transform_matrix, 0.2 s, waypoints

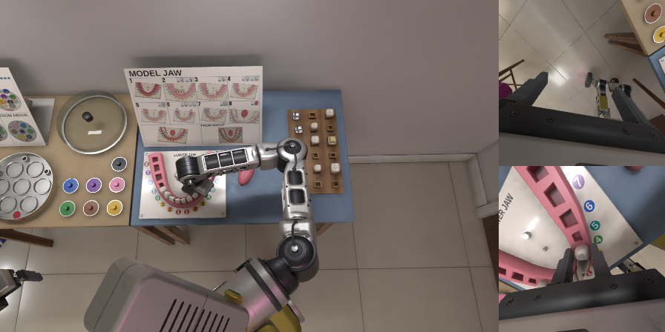R 416 -147 54, 0 0 -100, -93 -36 0, 29. L 414 375 259, 0 0 -100, 0 -100 0, 110. Base. Camera 60 -99 1207, 26 -19 -95, -61 -79 -1
right matrix: 0.360 -0.933 0.003 0.416 -0.933 -0.360 -0.002 -0.147 0.003 -0.002 -1.000 0.054; gripper: 0.029
left matrix: 1.000 0.000 0.000 0.414 0.000 -1.000 0.000 0.375 0.000 0.000 -1.000 0.259; gripper: 0.110
base: 0.000 0.000 0.000

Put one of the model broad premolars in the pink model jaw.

right matrix: 0.364 -0.931 0.004 0.414 -0.931 -0.364 -0.002 -0.150 0.003 -0.003 -1.000 0.075
